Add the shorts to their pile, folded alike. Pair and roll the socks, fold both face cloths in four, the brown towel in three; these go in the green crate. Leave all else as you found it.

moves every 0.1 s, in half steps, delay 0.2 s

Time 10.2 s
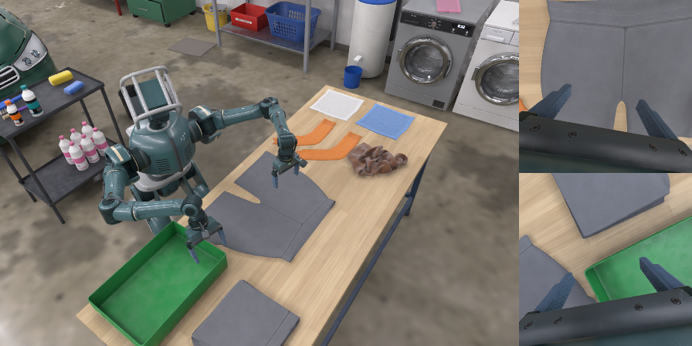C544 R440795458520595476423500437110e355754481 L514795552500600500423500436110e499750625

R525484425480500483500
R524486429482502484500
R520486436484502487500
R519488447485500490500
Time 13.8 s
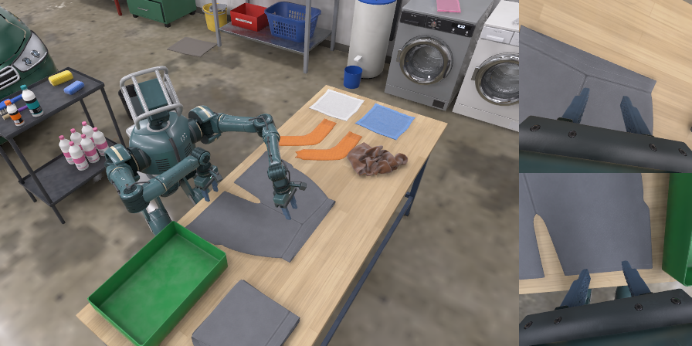C544 R432803542506600495452499412051e374750490 L519805512528595487455501411050e493752594

R504512570504490505500 L501506476496494495500
R505512564504490505500 L500504478496494495500
R506510557503492504500 L503504481497494496500
R505510550503494504500 L502504483497496496500
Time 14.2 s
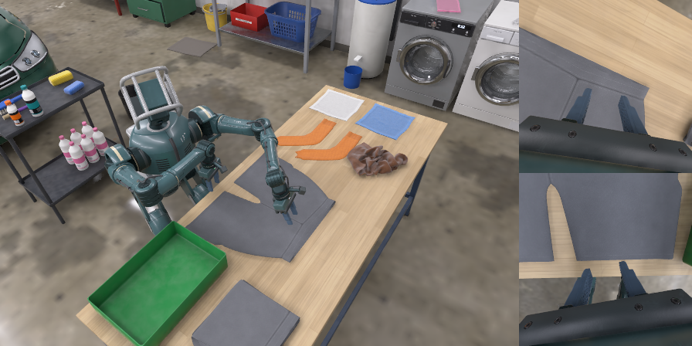C544 R433806558502600498459499409046e385751498 L519806507532594486460501409046e490754589

R503506529 L501502489
R500502509500498500497 L500502496498498499497
hold
hold
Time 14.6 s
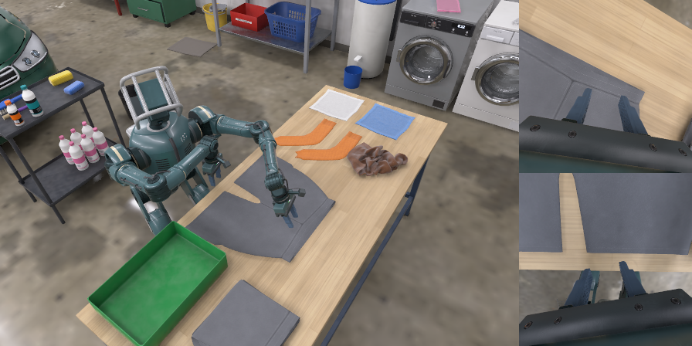C544 R434807566500600500462500407046e391752504 L520807504535593486462500407046e488755586

hold
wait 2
B499502499
B498505498
B497508497
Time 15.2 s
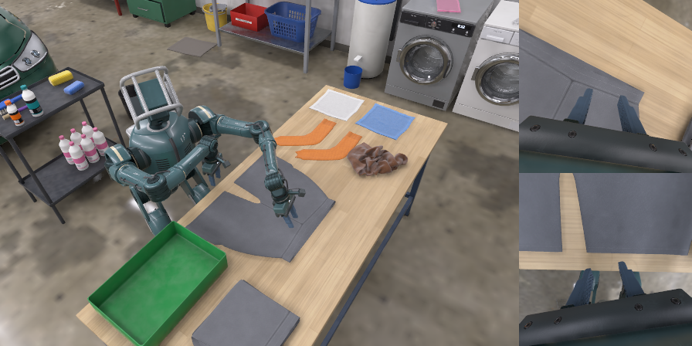C544 R434807566500600499463500407043e391752504 L520807504535593486463500407043e488755586

B497511497
B496514495
B494517494
B493520493
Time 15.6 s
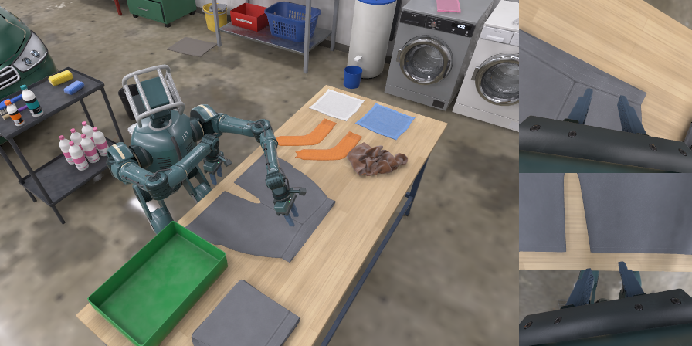C544 R436807569501600499462500407043e392752507 L521807506535593485462500407043e490755588

B492522492
L500500500 B492525491
B491528490
B490530489
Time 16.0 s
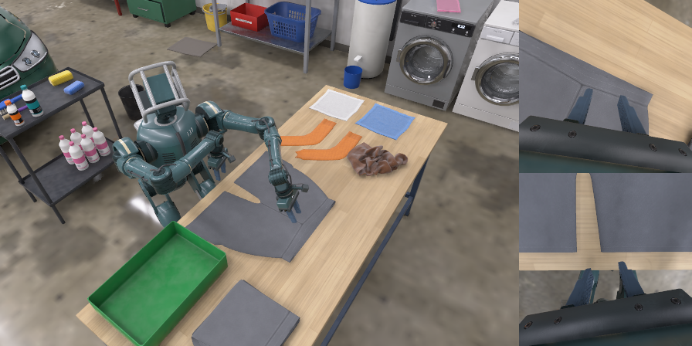C544 R440807575500600499460500408043e395752514 L524807511534593485460500408043e494755593

B489532488
B489533488
B488535488
B488537487
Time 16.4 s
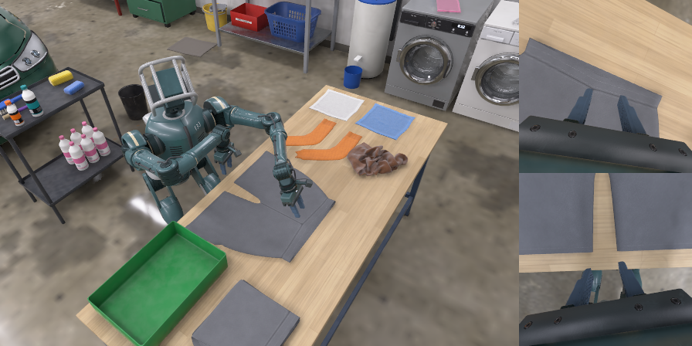C544 R447807585500600499457500410043e400752524 L528807517534593483457500410043e501755600

B488538486
B487538486
B487539486
B487540486
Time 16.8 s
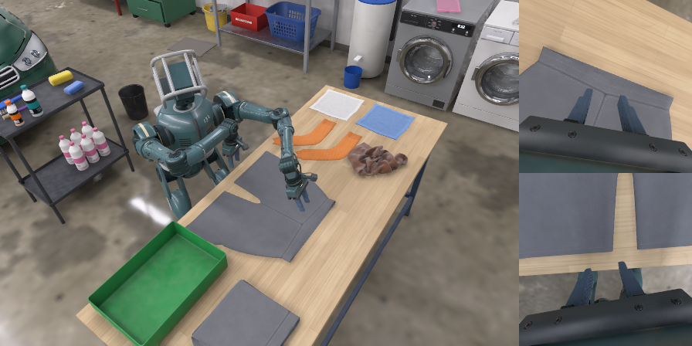C544 R455807596500600499453500412043e406752537 L534807525533593482453500412043e511755609

B487539486
B487540486
B487539486
B487539486
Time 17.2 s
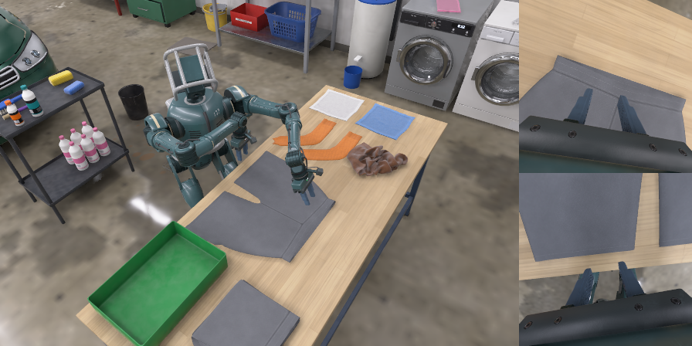C544 R465807608500600499450500414043e413752551 L541807534532593481450500414043e521755618

B487538486
B488536487
B489535487
B489533488
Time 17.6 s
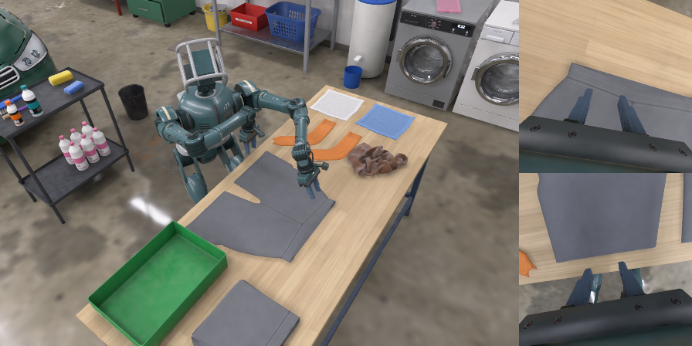C544 R475807619500600499446500416043e420752564 L547807541531593479446500416043e531755627

B489532489
B490529490
B491527490
B492524491
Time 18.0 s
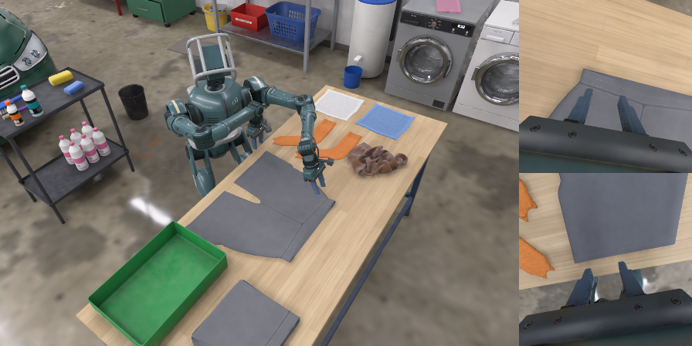C544 R484807629500600499443500418043e429752578 L554807549531593478443500418043e542755635

B493522492
B494519493
B495516494
B495513495
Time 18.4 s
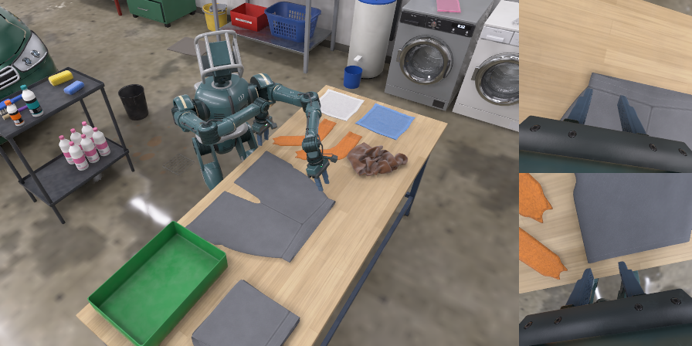C544 R490807634500600499441500419043e433752583 L557807552530593477441500419043e547755639

B496510497
B498507498
B499504499
hold
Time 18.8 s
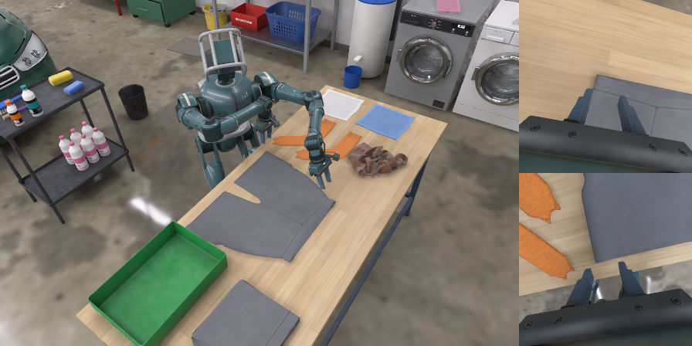C544 R493807637500600499440500420043e436752588 L560807555530593477440500420043e551755642

hold
hold
hold
R502514502 L504514499
R502530502 L509528496498500498500
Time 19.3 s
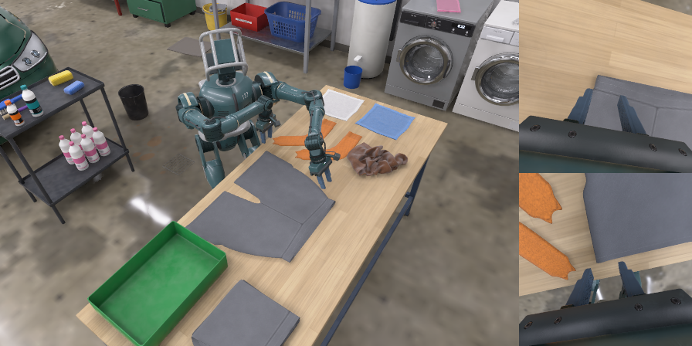C544 R494807637500600499440500420043e436752588 L560807555530593477440500420043e551755642

R503542505 L513540495
R505548505 L514546493498500498500
R505554507 L514554493498500498500
R505558505 L514556493498500498500
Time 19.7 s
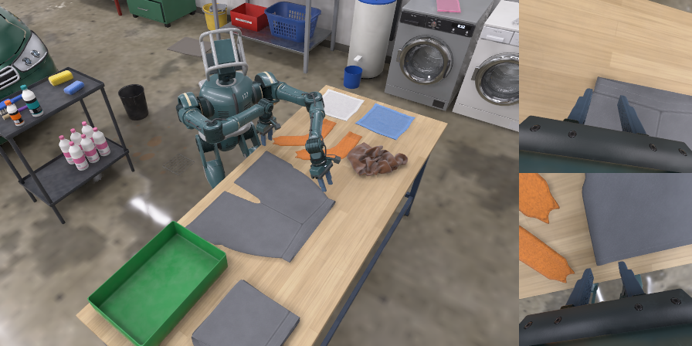C544 R494813638500600499440500420043e437754588 L562812554531592476440500420043e552757642

R505556505502500500500 L516552493498500498500
R503552505 L516548493497500497500
R503544505 L511542494
R503534503 L511534496498498498500e493512492
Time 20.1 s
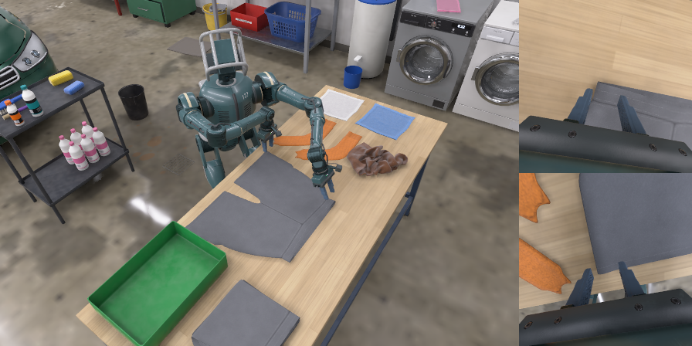C544 R495825639500600500440500420043e440760589 L565824552532591476440500420043e551764640

R502518502 L505518497
L500504498
hold
R500500500 L500500500
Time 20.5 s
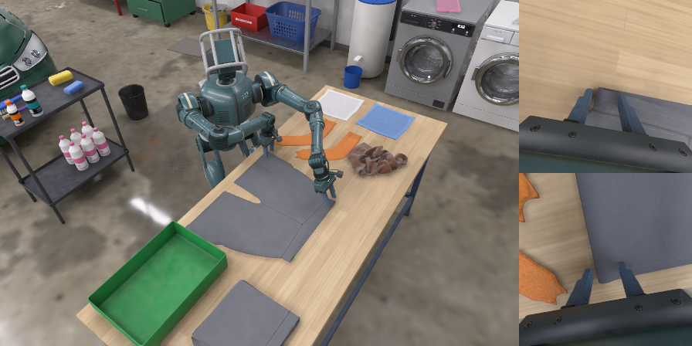C544 R496832640500600500440500420043e441764589 L567831551534591475440500420043e550767639

hold
R500502500
R500504500
R500506500
R500506500
R500506500
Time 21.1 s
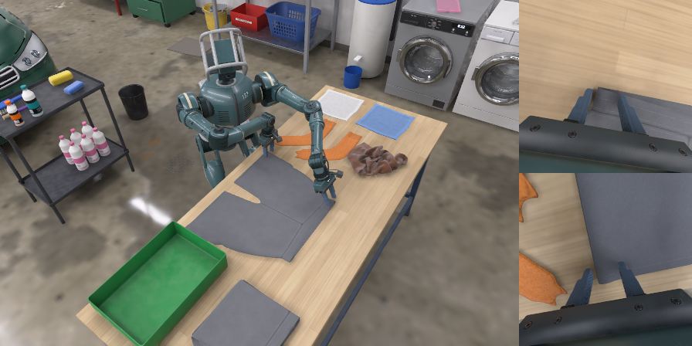C544 R496833640500600500440500420043e441765589 L567831551534591475440500420043e550767639

R500506500
R500506500
R500506500
R500506500
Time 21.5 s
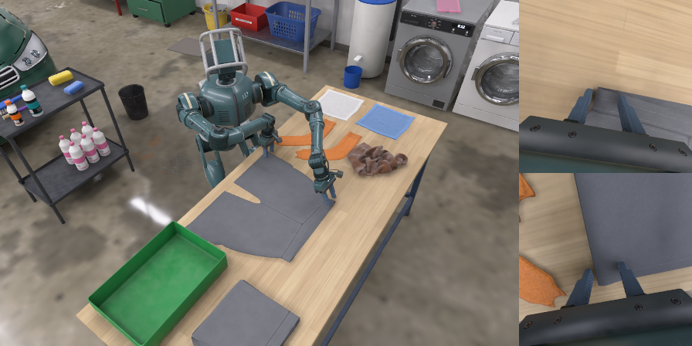C544 R496834640500600500440500420043e441765589 L567831551534591475440500420043e550767639

R500506500
R500506500
R500506500
R500506500
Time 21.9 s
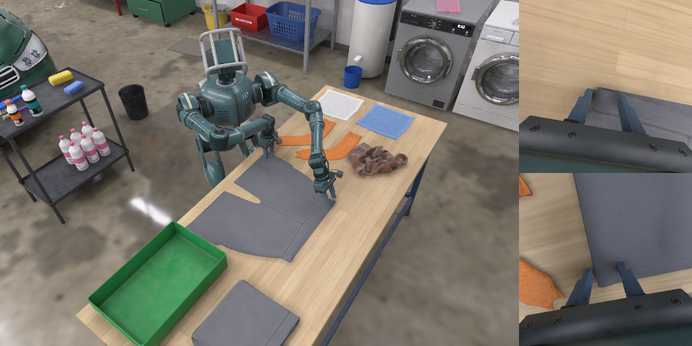C544 R496835640500600500440500420043e441766589 L567831551534591475440500420043e550767639

R500506500
hold
R500506500
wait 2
R500506500500500500497
hold
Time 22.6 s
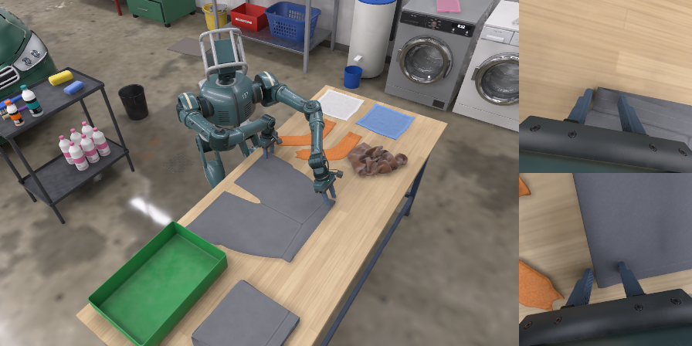C544 R496836640500600500440500420043e442766589 L567831551534591475440500420043e550767639

R500504500502500498495
hold
R502504502502500498497
hold
